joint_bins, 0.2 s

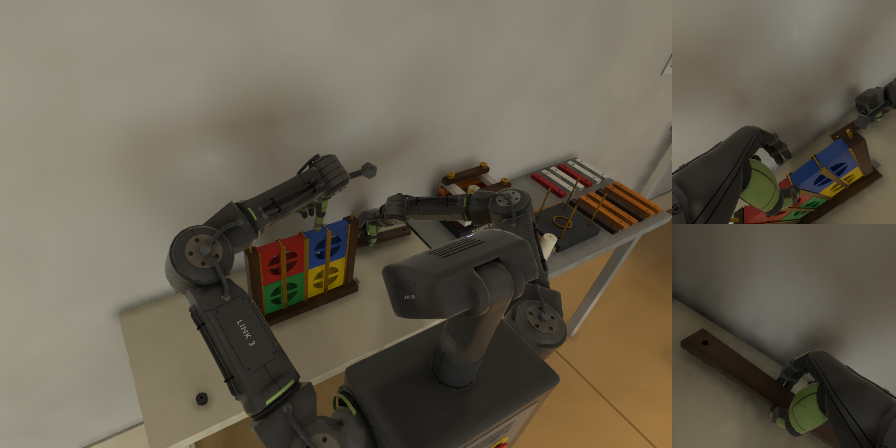R joints 99 42 -122 80 66 -41 61, 631 -277 792, 1 0 -100, 100 -8 1, 26, tips 15 26 124, 23 67 125, 6 67 126, -9 40 61, -20 39 55. L joints 122 14 -99 89 86 -78 74, 515 -24 1056, 0 -1 -100, -100 5 0, 37, tips 15 -20 124, 24 -73 125, 6 -73 126, -10 -40 66, -21 -39 60. Torso joints 319. Base. Camera -190 346 1736, 64 -40 -66, -49 -87 5

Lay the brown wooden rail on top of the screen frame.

138 130 133 132 140 118 118 30 128 128 128 128 128 128 128 128 128 128 128 127 128 128 127 133 153 132 152 132 129 118 99 128 128 128 128 128 128 128 128 128 128 128 128 128 128 128 127 128 128 128
